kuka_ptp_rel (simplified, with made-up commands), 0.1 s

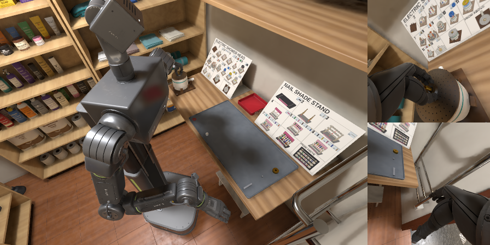R joints -17 18 -9 131 3 -75 19, 380 -199 138, 0 0 -100, 100 0 0, 81, tips 13 -10 103, 18 89 104, 3 90 105, -11 90 102, -24 88 86. L joints -45 15 84 84 58 -57 -19, -44 691 138, -1 -1 -100, -46 -89 1, 20, tips 12 -23 105, 20 -54 106, 5 -57 105, -8 -36 49, -18 -35 44. Torso joints 930. Base. Camera 399 -407 925, -26 60 -75, 96 27 -11

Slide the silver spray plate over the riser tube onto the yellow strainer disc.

L: PTP_REL {A1 0.05, A2 0.07, A3 -0.03, A4 -0.20, A5 0.02, A6 0.08, A7 -0.11}
L: GRIP(5.5)
